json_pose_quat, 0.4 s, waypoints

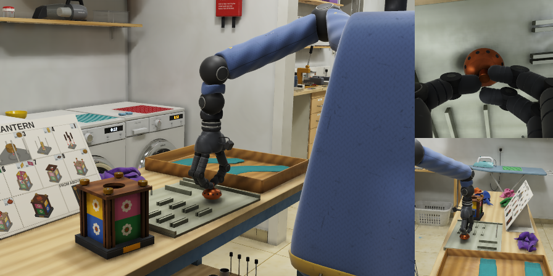R 660 -277 57, 0 0 -100, 17 99 0, 2, tips 0 -15 159, 15 14 161, -15 5 157. Camera -242 975 506, 58 -79 -19, -80 -59 2
{"arm": {"position": [0.660, -0.277, 0.057], "rotation": [0.001, 0.086, 0.996, -0.002], "gripper": 0.002, "thumb": [0.000, -0.015, 0.159], "index": [0.015, 0.014, 0.161], "middle": [-0.015, 0.005, 0.157]}}

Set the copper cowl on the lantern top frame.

{"arm": {"position": [0.660, -0.207, 0.108], "rotation": [0.000, 0.086, 0.996, -0.002], "gripper": 0.000, "thumb": [0.000, -0.008, 0.154], "index": [0.015, 0.006, 0.157], "middle": [-0.015, 0.004, 0.157]}}
